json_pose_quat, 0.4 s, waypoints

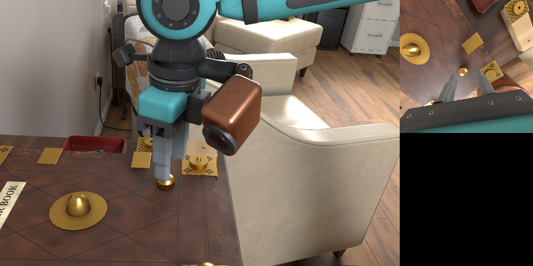R 731 -357 870, 0 0 -100, -74 -67 1, 45. Camera 912 36 1184, -42 -74 -52, -89 45 8
{"arm": {"position": [0.731, -0.357, 0.870], "rotation": [0.003, 0.913, -0.408, -0.001], "gripper": 0.045}}

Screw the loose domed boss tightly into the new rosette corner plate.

{"arm": {"position": [0.742, -0.352, 0.868], "rotation": [0.002, 0.913, -0.408, 0.000]}}
